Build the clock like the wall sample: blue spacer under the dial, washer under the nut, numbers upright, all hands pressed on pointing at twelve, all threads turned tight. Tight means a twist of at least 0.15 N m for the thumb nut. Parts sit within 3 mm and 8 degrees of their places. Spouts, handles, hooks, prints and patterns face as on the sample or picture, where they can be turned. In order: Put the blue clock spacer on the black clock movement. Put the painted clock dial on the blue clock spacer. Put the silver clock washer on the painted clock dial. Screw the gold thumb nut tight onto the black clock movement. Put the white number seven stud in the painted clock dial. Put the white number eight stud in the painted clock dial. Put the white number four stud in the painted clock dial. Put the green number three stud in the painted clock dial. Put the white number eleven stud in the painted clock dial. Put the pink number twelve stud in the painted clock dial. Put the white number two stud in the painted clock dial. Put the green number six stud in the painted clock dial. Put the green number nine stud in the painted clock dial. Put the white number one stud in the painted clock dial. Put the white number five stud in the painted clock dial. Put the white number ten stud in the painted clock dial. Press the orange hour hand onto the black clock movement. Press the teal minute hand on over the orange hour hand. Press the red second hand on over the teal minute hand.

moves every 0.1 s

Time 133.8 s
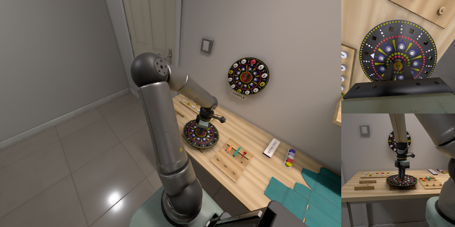C546 R546653364500600500467500406023e484537330

R500500500500481500500
R500500500500481500500
R500500499500482500500
R500500499500483500500
R500500500500483500500
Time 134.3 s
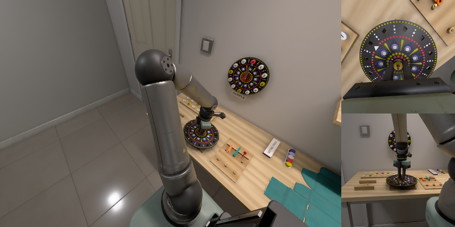C546 R546653364500600500500500400023e489534328

R500500500500483500500
R500500500500483500500
R500500500500483500500
R500500499500483500500
R500500499500483500500
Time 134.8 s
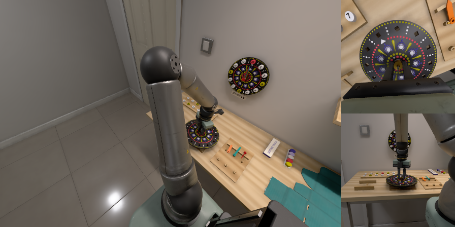C546 R546653364500600500533500406023e493532325

R500500500500483500500
R500500500500484500512
R500500500500491500500
R500500500500497500500
R500500500
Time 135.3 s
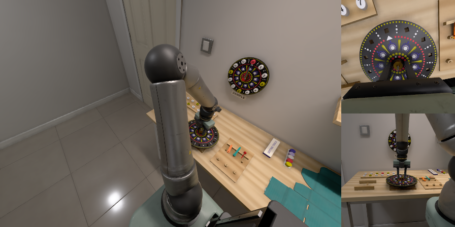C546 R546653364500600500553500415035e495530324

hold
hold
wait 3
R500500500500500500525
hold
hold
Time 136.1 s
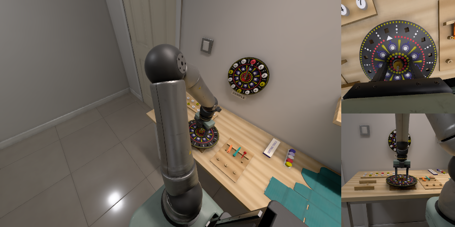C546 R546653364500600500553500415060e495530324

hold
R500501500
R500503500
R500504500
R500503500
hold
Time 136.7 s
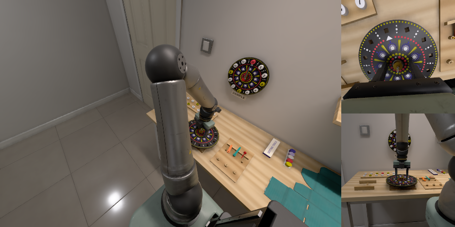C546 R546654364500600500553500415060e496531325

R500502500500499500500
R500502500500497500500
R500502500500496500500
R500502500500496500500
R500502500500497500500
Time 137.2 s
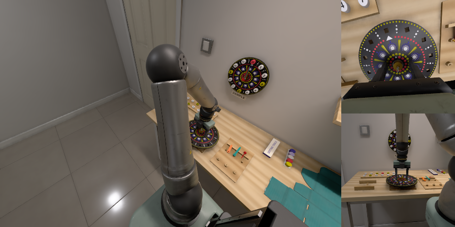C546 R546654364500600500557500418060e496530325

R500502500500497500500
hold
R500501500
R500495500
R500489500500499500500
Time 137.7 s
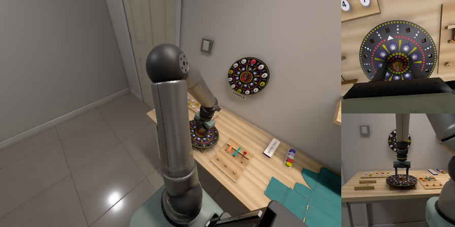C546 R546653364500600500558500419060e496530323

R500490500
hold
hold
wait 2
R500505500
R500509499
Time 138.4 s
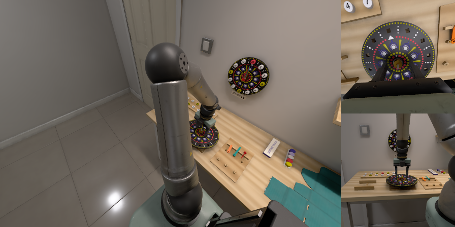C546 R546651364500600500559500419060e496529322

R500507500e497504507
hold
R500503500
R500504500
R500503500
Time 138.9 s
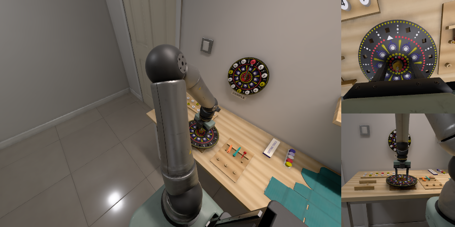C546 R546654364500600500559500419060e496531325

hold
R499502500500499500500
R499502500500498500500
hold
R499502501500498500500
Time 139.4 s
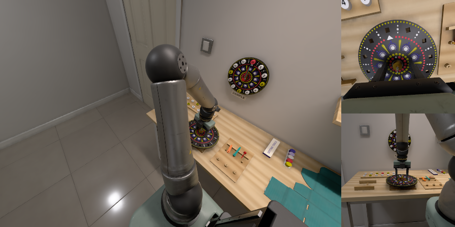C546 R546654364500600500560500420060e496530325

hold
R499502500500498500500
hold
R500501500
R500495500
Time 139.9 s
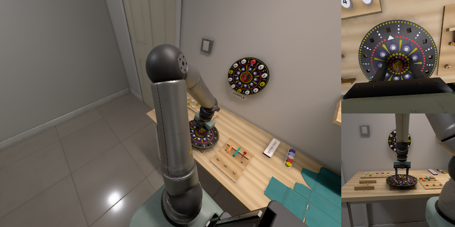C546 R546654364500600500561500421060e496530324

R500489500
R499491500
hold
R500499500
hold
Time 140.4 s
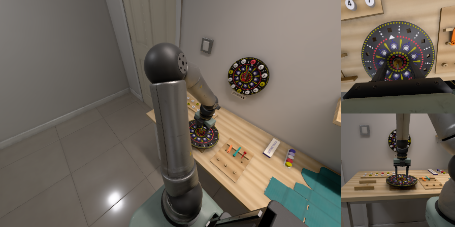C546 R546650364500600500562500421060e496529322

R500500500
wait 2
R500505500
R500509500
R500507500
R500503500
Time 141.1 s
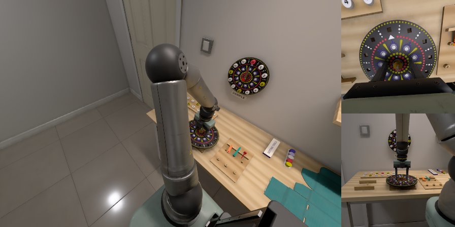C546 R546653363500600500562500421060e496530324

R500503500
R500504500
R500503500
hold
R500502500500499500500
R500502500500498500500
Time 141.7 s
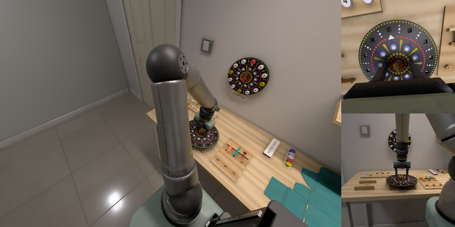C546 R546654364500600500562500422060e496530324

R500502500500498500500
R500502500500498500500
R500502500500498500500
R500502500500498500500
R500502500500498500500
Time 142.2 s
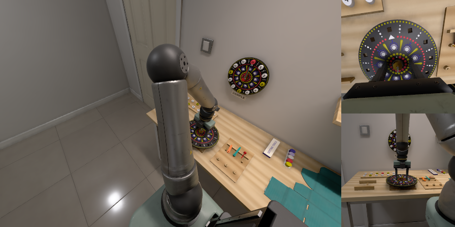C546 R546654364500600500564500423060e497530324

R500501500
R500495500
R500489500
R500491500
hold
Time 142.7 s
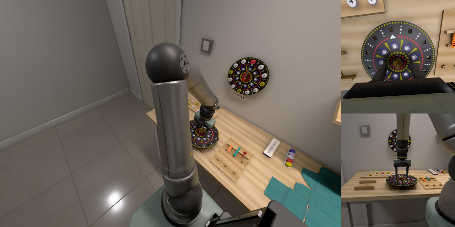C546 R546651364500600500565500424060e496529322

hold
R500500500
hold
hold
R500500500500500500475
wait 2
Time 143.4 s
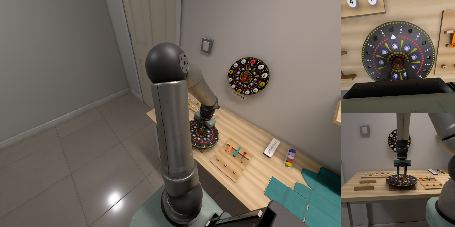C546 R546651364500600500565500424035e496529322

hold
R500502500500505500500
R500506500500513500500
R500507500500514500500
R500504500
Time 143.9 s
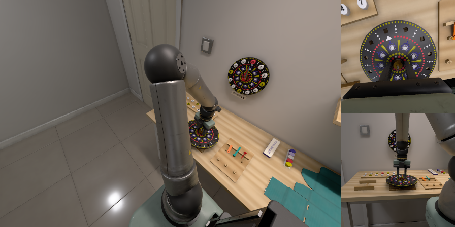C546 R546653364500600500553500415035e495530324

R500501500500502500465
hold
hold
hold
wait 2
R500500500500507500504
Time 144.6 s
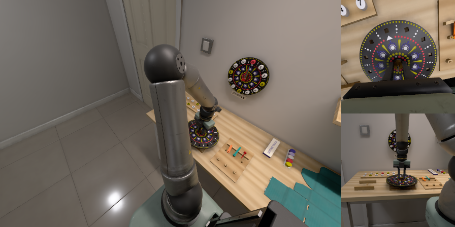C546 R546653364500600500552500415023e495530324

R500500500500515500500
R500500500500519500500
R500500500500519500500
R500500500500518500500
R500500500500518500500
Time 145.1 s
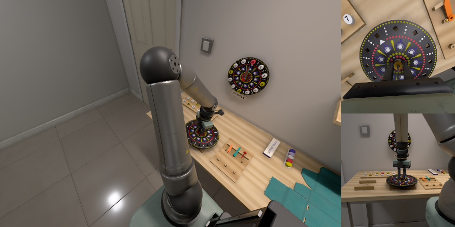C546 R546653364500600500522500402023e492532326

R500500500500519500500e489506505
R500500500500519500500
R500500500500518500500
R500500499500518500500
R500500499500519500500
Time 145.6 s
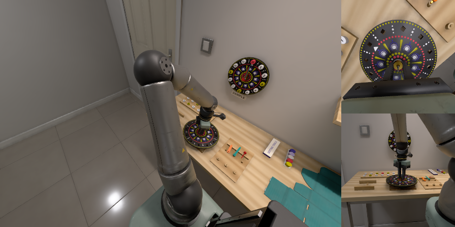C546 R546653364500600500486500401023e487535328

R500500499500519500500
R500500500500518500500
R500500500500517500500
R500500499500512500500
hold
